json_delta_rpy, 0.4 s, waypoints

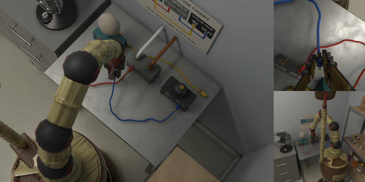R 494 189 925, -4 -4 -100, -64 77 -1, 17. Camera 88 -275 2681, 23 18 -96, 73 -69 5

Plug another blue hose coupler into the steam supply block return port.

{"arm": {"position": {"x": 29.5, "y": -84.6, "z": -13.4}, "rotation": {"roll": 1.5, "pitch": -1.7, "yaw": -28.1}, "grip": 0.00}}
